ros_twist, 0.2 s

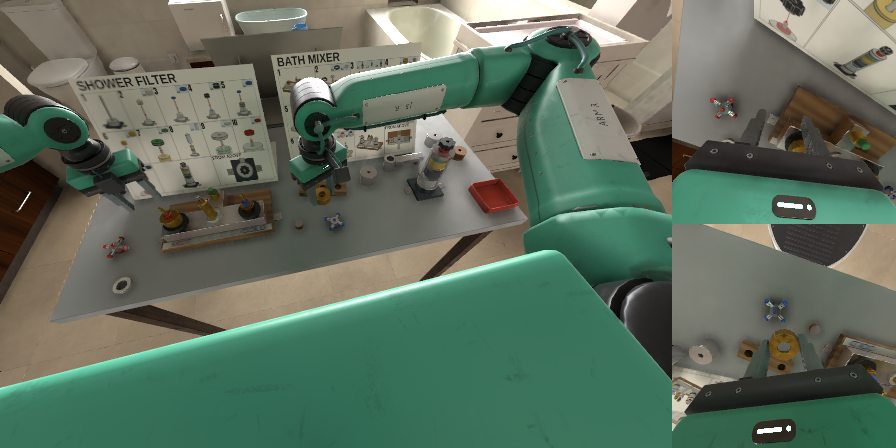R 463 -66 112, -1 -1 -100, -43 90 -1, 41. L 563 360 94, 1 0 -100, 29 -96 1, 52. Base. Camera 123 -15 526, 52 -13 -85, -24 -97 0

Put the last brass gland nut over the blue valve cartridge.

right_twist: {linear: {x: 0.050, y: 0.232, z: 0.063}, angular: {x: 0.01, y: -0.03, z: 0.42}}
right_gripper: {position: 0.031}
left_twist: {linear: {x: 0.000, y: 0.002, z: -0.001}, angular: {x: 0.00, y: 0.00, z: 0.00}}
left_gripper: {position: 0.052}
cmd_vel: {linear: {x: 0.000, y: 0.000}, angular: {z: 0.00}}
